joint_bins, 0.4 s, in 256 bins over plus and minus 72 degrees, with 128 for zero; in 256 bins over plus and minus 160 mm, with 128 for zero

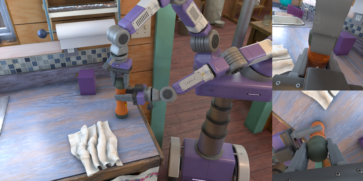R joints 31 18 -18 89 -9 59 145, 328 -542 1096, 0 0 -100, -16 -99 0, 44. L joints -48 98 15 43 -81 -31 40, 328 -550 1039, -6 -99 -14, -100 6 0, 43. Torso joints 312. Camera 1142 -346 1676, -79 -12 -59, -16 99 0

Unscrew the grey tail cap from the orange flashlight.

134 127 137 129 124 128 69 94 128 128 128 128 128 128 128 90 128
